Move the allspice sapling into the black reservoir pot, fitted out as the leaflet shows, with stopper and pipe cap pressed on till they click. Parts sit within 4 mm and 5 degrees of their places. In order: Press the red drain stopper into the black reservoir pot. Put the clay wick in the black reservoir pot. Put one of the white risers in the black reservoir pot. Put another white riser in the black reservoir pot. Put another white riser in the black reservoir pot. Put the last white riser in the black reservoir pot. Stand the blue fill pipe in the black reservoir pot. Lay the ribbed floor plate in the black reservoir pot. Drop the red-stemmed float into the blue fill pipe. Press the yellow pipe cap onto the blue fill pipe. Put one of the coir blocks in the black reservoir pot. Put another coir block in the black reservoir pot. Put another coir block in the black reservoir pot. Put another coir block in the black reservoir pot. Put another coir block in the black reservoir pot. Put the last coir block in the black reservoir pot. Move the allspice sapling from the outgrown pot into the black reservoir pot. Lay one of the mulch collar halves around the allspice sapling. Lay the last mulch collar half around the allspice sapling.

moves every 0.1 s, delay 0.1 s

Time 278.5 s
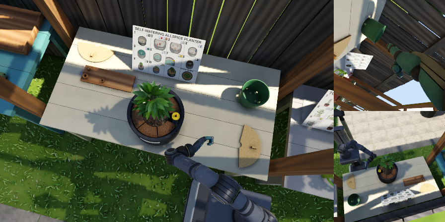C573 R558787289589526463540492591000t554580567i519546569m504547572e553722245

R532511494505536509500e509507517
R532511494505536508500
R533512495506536508500
R534512496507536507500
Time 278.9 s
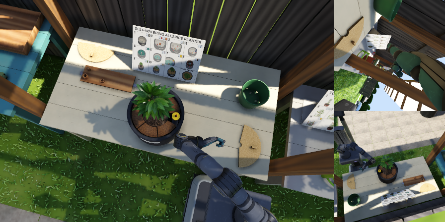C573 R568792286565536433574493567000t554580567i519546569m504547572e556724251

R534512497508536506500
R534512498508536505500
R535512498509536504500
R535513499509536503500
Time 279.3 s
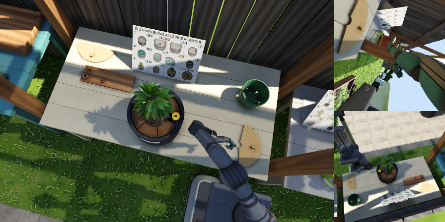C573 R578796285530546417595493531000t554580567i519546569m504547572e564725258

R535513500510536502500
R535513501510536502500
R535512502510536501500
R535512503510536500500
